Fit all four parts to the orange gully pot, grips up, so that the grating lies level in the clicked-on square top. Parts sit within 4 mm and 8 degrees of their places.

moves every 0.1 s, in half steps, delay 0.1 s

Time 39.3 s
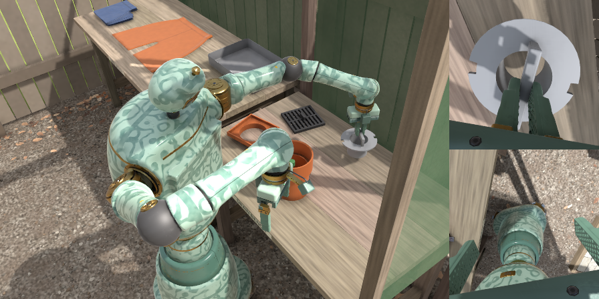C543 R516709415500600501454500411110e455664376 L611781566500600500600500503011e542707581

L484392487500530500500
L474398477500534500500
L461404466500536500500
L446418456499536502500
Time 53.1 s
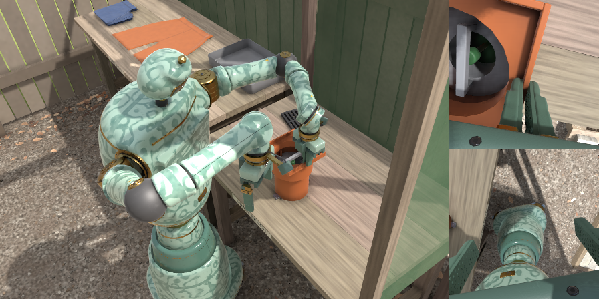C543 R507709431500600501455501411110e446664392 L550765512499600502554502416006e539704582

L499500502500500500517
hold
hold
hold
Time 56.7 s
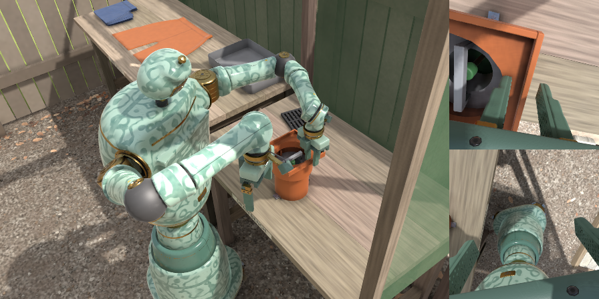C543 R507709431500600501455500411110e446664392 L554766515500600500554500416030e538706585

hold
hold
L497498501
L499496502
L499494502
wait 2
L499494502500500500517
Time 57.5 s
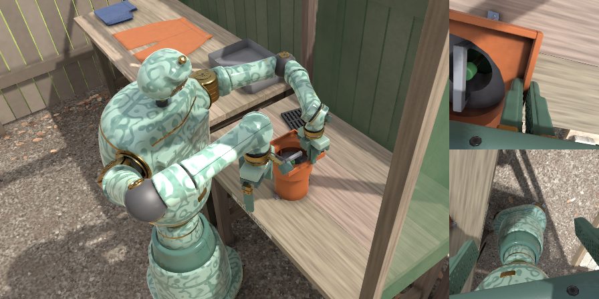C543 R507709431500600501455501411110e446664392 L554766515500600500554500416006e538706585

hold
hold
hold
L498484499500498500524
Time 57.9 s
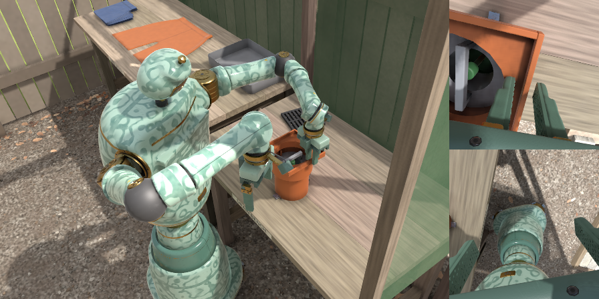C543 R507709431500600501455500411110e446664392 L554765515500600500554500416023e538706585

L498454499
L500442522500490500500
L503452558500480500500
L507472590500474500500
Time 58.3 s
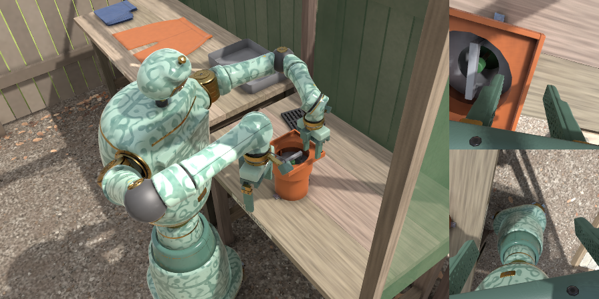C543 R507709431500600501455501411110e446664392 L554756518500600500559500419047e537702587

L509494604500472500500
L509506608500474500500
L508510610502474501500
L508510610502476501500
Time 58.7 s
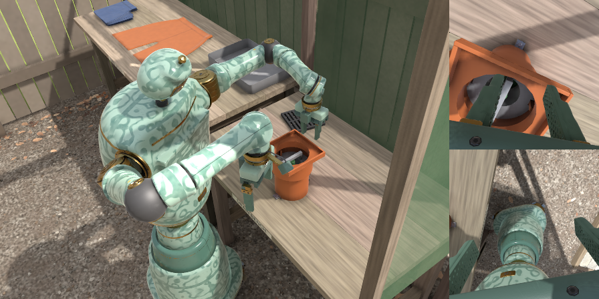C543 R507709431500600501455501411110e446664392 L556755541500600499574499432047e527702604

L508510610500476500500
L508508610500474500500
L509508608502474501500
L509510608502476501500
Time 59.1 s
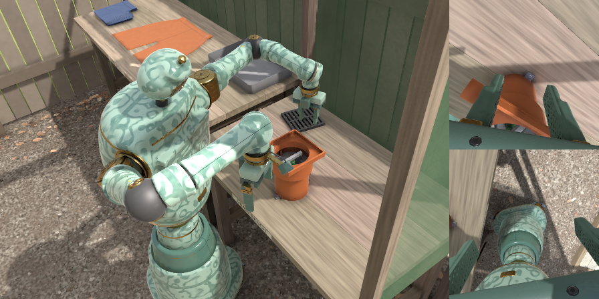C543 R507709431500600501455501411110e446664392 L558757565500600499585500448047e513704619

L510510609500476500500
L508508610500474500500
L508508610503474499500
Re502500501 L509510608503476499500e461508518
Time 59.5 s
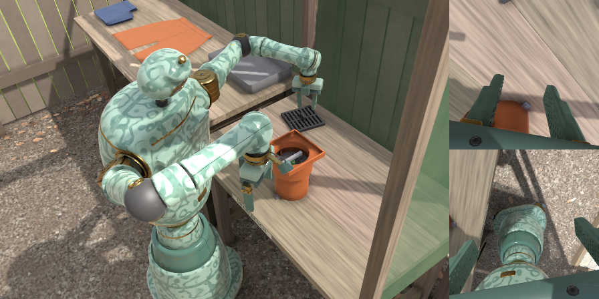C543 R507709431500600501455501411110e446664392 L560759589500600499594500465047e500705626

L508510606500476500500
L508516606500474500500
L508526606503472499500
L509538599503470499500
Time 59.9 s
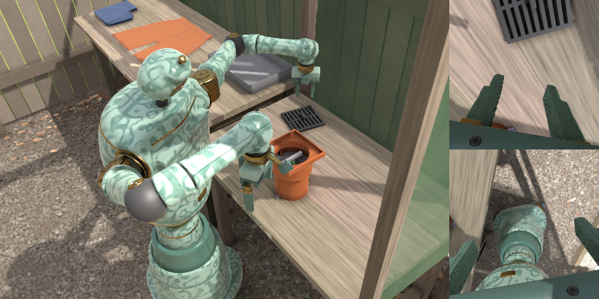C543 R507709431500600501455501411110e446664392 L562763612500600499599500484047e493706630

L509554591501468498500
L507572576501466498500
L504588561502468501500
L504596540502470501500
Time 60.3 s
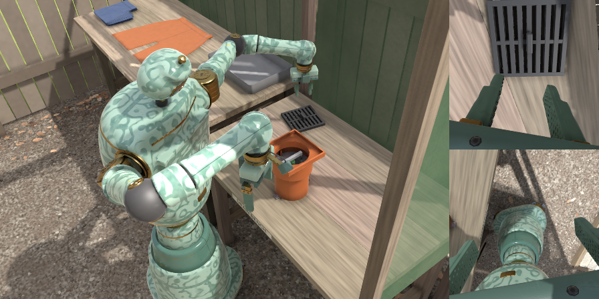C543 R507709431500600501455501411110e446664392 L564776631500600499600500508047e492706630

L504602522501470498500
L503592511502476496500
L503574504501482498500
L503546499501490498500
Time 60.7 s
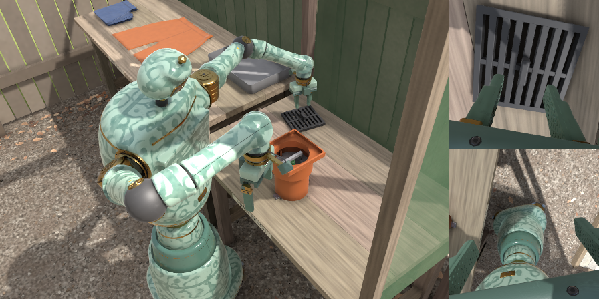C543 R507709431500600501455501411110e446664392 L564797636500600500596500528047e500707626

L501518498501496498500
hold
hold
hold
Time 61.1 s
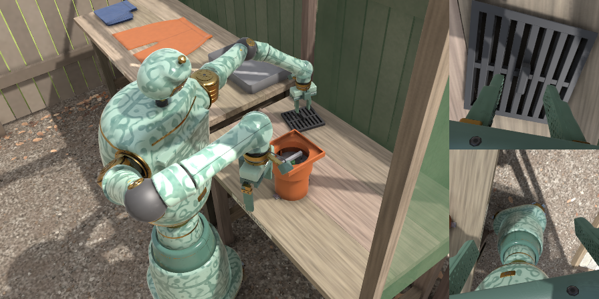C543 R507709431500600501455500411110e446664392 L564801636500600500595500531047e503708625

L502518496
L502538496
L500544496
L500538496500502500460
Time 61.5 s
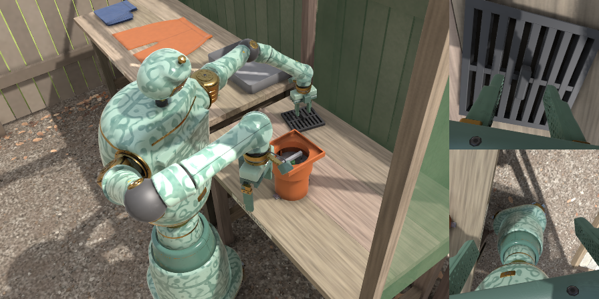C543 R507709431500600501455500411110e446664392 L565807635500600500595500531047e506710623

L498522499500502500460
L500506500500500500468
hold
hold
hold
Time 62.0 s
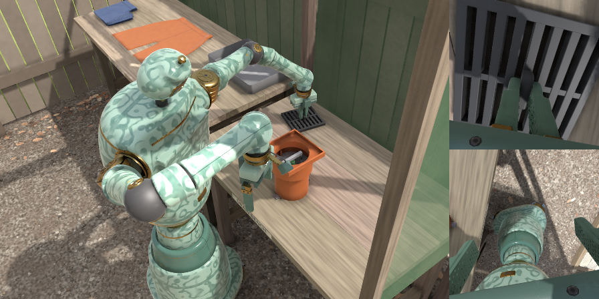C543 R507709431500600501455500411110e446664392 L564811635500600500595500530011e509711621

hold
L497472501500504500500
L497440501500508500500
L498412499500514500500
L498396499500522500500
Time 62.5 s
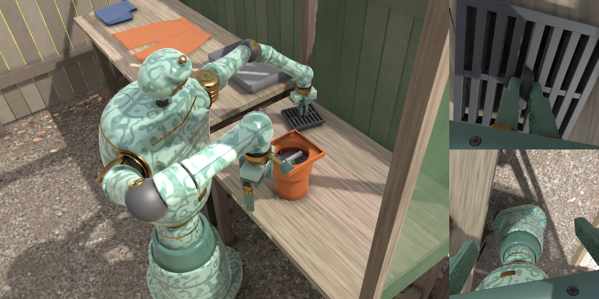C543 R507709431500600501455500411110e446664392 L564805635500600500596500527011e505709623

L498390499499524502500
L497392496497526501500
L496394486498528499500
L493394474500528500500e473498513
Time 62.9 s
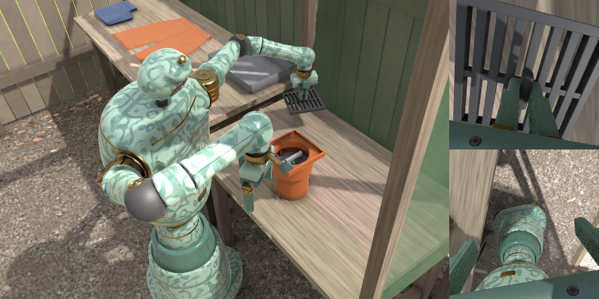C543 R507709431500600501455500411110e446664392 L564782634499600500600501510011e495706629

L488402458500530500500e477502509
L486414441497534501500
L482432423499536502500
L479448407499534502500
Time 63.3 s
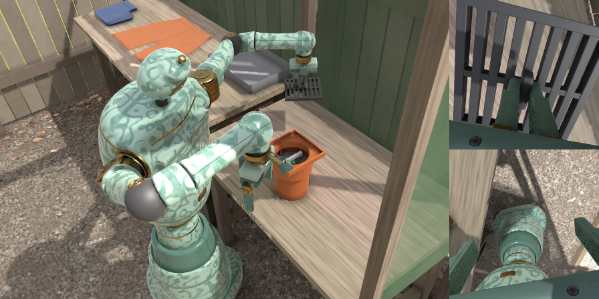C543 R507709431500600501455500411110e446664392 L562761626500600500599500487011e490705631

L474466398499530502500
L474482394497528501500
L475492392497528501500
L473498391499526502500
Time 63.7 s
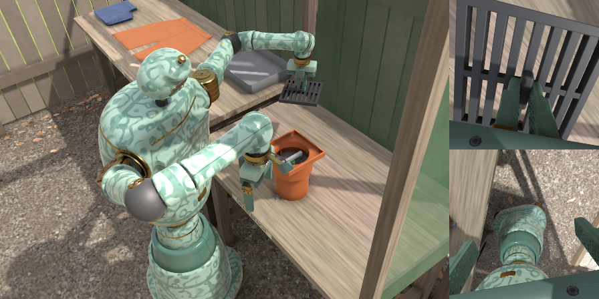C543 R507709431500600501455500411110e446664392 L557753606500600501594500465011e490704631

L472500390499526502500e532506490
L472500390497526501500
L474498389497526501500
L472500390499524502500
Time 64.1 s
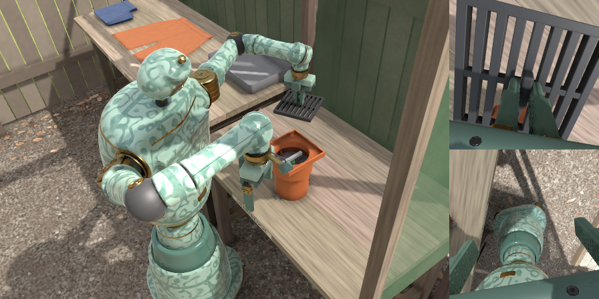C543 R507709431500600501455500411110e446664392 L552753583500600501585500447011e496704628

L472500390499524502500
L473498391499526502500
L473498393498526499500
L471500392498524499500
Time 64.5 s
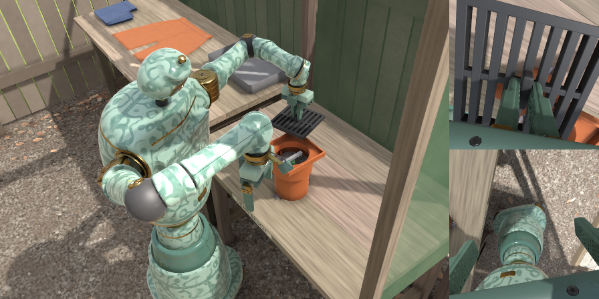C543 R507709431500600500455500411110e446664392 L546753559500600501574501432011e509704621

L473498393499524502500
L474498398499524502500e569492425
L478498416499520502500
L484498440498514499500
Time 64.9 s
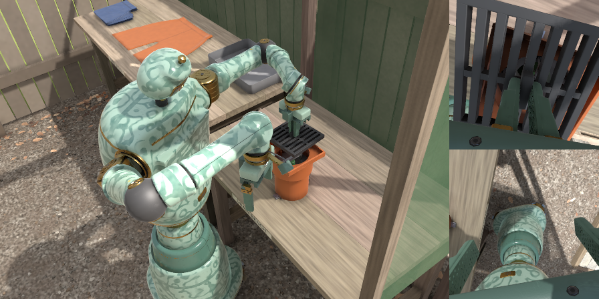C543 R507709431500600500455500411110e446664392 L541753537500600501560500420011e525704607

L489498469498508499500
L496498491
L498498499
hold
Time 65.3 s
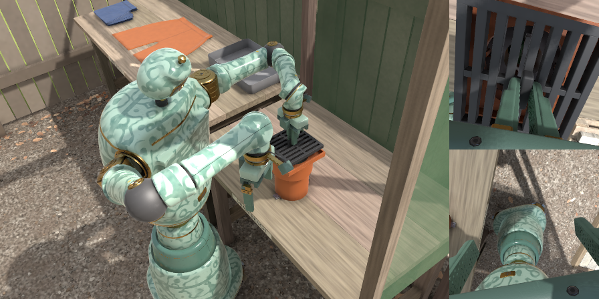C543 R507709431500600501455500411110e446664392 L539753529500600500554500416011e530703600

hold
L497506501
L496516500
L497518501500502500500
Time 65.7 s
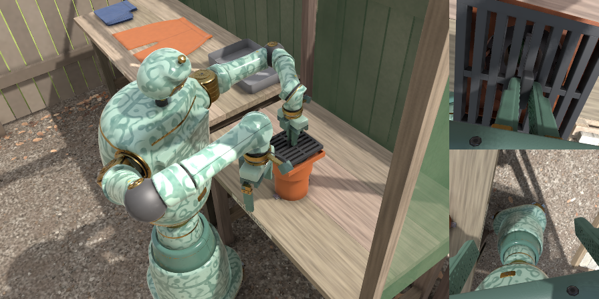C543 R507709431500600501455500411110e446664392 L538755529500600500554500416011e530703600

L497514501
L500512500
L500514500
L500518500
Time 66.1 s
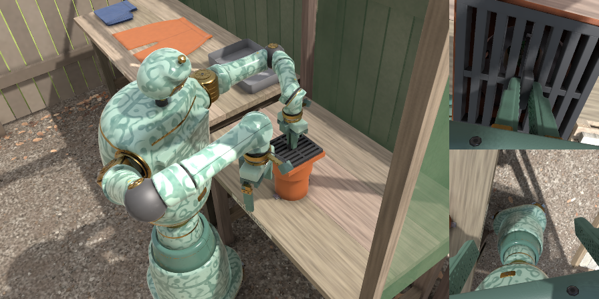C543 R507709431500600501455500411110e446664392 L538758529500600500554500416011e529705601

L497520501
L497514501
hold
hold
hold
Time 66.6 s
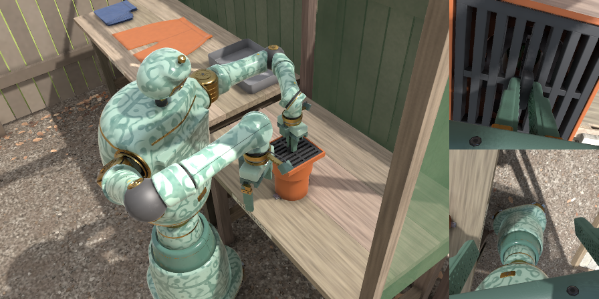C543 R507709431500600501455501411110e446664392 L538762529500600500554500416011e529707601

L500502500500500500523
hold
hold
L497500501
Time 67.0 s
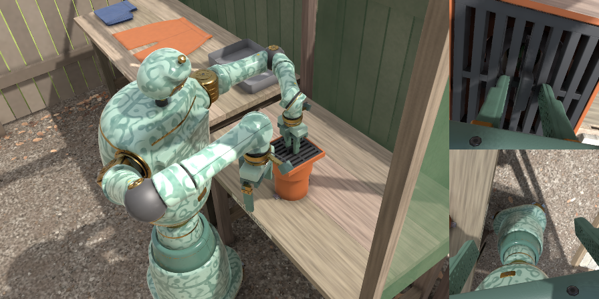C543 R507709431500600501455500411110e446664392 L538762529500600500554500416034e529707601

L497486501500500500540
L499464502500500500540
L501440503500500500540
L503420506500500500536
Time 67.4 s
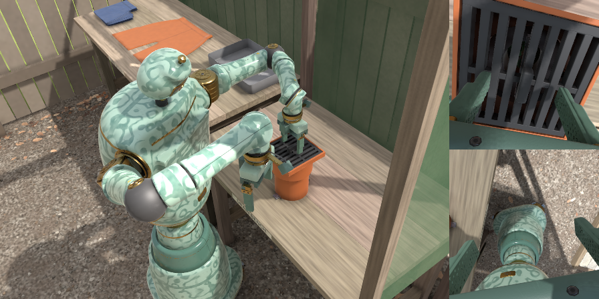C543 R507709431500600501455500411110e446664392 L538757529500600500554500416089e529706601

L513416518
L526426536
L537442554
L546460563
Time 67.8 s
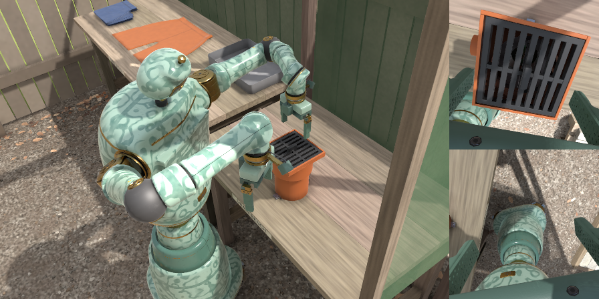C543 R507709431500600501455501411110e446664392 L543740534500600500554500416110e527699603

L542472558
L530480545500500500500
L519488528
L508496511
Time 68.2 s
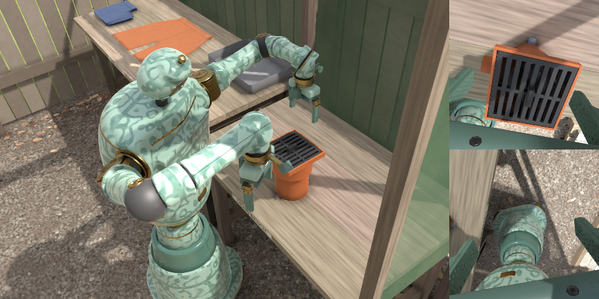C543 R507709431500600501455501411110e446664392 L551735546500600499554499416110e522698609

hold
hold
hold
hold
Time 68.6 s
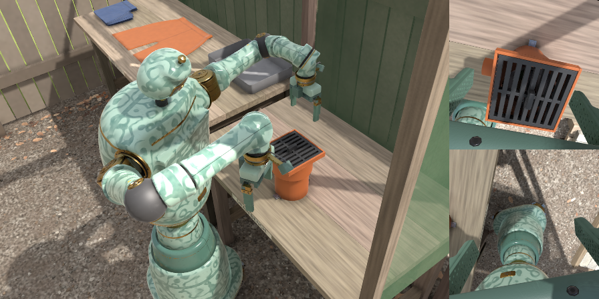C543 R507709431500600501455501411110e446664392 L551735546500600500554500416110e522698610

hold
hold
hold
L499500502
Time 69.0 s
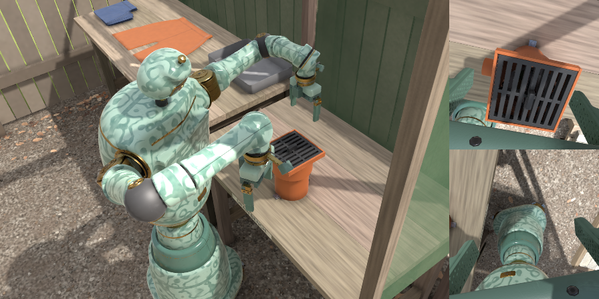C543 R507709431500600501455500411110e446664392 L551735546500600500554500416110e522698610

done
